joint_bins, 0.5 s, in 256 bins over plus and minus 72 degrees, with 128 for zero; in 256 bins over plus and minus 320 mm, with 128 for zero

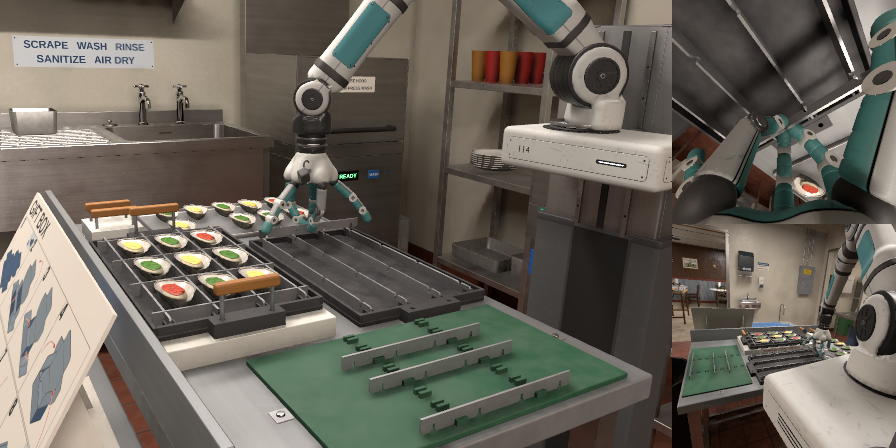R joints 34 41 102 2 37 62, 506 -292 37, 1 2 -100, -12 -99 -2, 1, tips 0 -5 145, 111 -36 129, 6 8 143, -6 8 144, -111 -36 130. Torso joints 769. Base. Camera 1217 712 377, -59 -76 -26, -80 60 3

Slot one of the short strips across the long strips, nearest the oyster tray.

128 133 127 130 125 126 0 128 128 128 128 128 128 128 128 128 128 128 128 128 128 128 128 128 128 128
